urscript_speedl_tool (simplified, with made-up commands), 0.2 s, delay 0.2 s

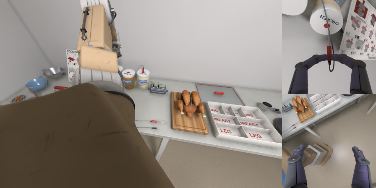R 365 233 -246, 19 85 50, 78 18 -60, 126, tips 0 -74 146, 0 74 147. L -222 384 816, -24 64 73, -95 0 -32, 7, tips 0 13 130, 0 -10 131. Base. Head 67 45. Camera 645, 0 70 71, 100 0 0

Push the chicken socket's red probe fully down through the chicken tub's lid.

right: speedl(in_tool([0.000, 0.000, 0.000, 0.00, 0.00, 0.00]), a=5)
right: rq_move(0)
right: set_thumb([0.000, 0.000, 0.000])
right: set_index([0.000, 0.000, 0.000])
left: speedl(in_tool([0.000, -0.005, 0.013, -0.21, 0.00, -0.17]), a=5)
left: rq_move(255)
left: set_thumb([0.000, 0.000, 0.000])
left: set_index([0.000, 0.000, 0.000])
set_base([0.000, 0.000, 0.00])
set_head([0.00, 0.00])
